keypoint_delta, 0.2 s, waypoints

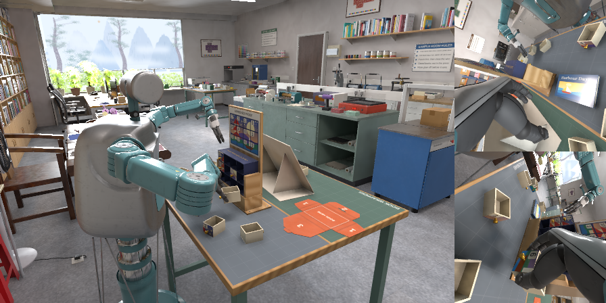R -25 520 1047, 49 87 9, -16 0 99, 48, tips 15 15 124, 21 78 125, 4 78 125. L -53 414 1544, 34 94 6, -16 0 99, 68, tips 15 -5 124, 21 -88 125, 4 -88 125. Base. Camera 628, -1 30 95, 100 3 0

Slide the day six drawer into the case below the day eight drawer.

R459527532520486577484486535t501520497i500488498m500492498 L500501500502499496501499505t500501500i500500500m500500500 B500500500
